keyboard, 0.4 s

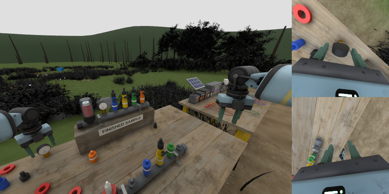R 382 270 385, 1 100 0, 95 -1 -32, 45. L -542 445 377, 1 100 1, 50 -2 87, 72. Base. Camera 500, 0 37 93, 100 0 0

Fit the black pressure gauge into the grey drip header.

L> f2
